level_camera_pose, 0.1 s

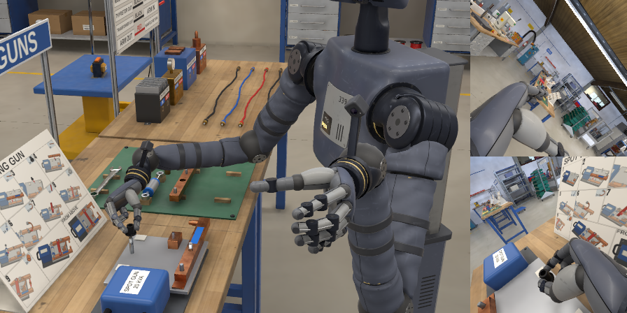R -263 778 1319, 36 53 -76, -90 -2 -44, 6, tips 16 31 124, 16 59 126, 6 45 63, -10 43 56, -22 41 50. L 52 371 690, -92 -3 -40, -40 11 91, 96, tips 15 12 123, 21 -106 124, 4 -106 125, -13 -107 122, -28 -104 102. Base. Camera 872, 0 41 91, 100 1 0
R434694580536553424410498456006t500500500i500500500m500500500r500500500l500500500 L513593423408497460460511591096t500500500i500500500m500500500r500500500l500500500 B500500500

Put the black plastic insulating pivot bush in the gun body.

R434695579536551422410498457000t501510497i501490497r499500500l501499501
